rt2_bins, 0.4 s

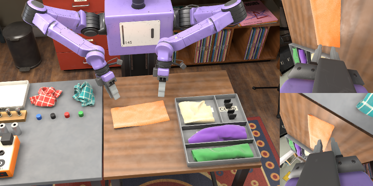R 416 -144 82, 34 32 -88, -74 -49 -47, 31. L 423 73 85, 45 -12 -88, -87 14 -47, 31. Base. Camera 1461 -80 1177, -69 4 -72, 8 100 -2

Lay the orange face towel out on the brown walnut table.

0 124 141 138 96 126 162 159 144 123 139 132 157 87 159 128 128 128
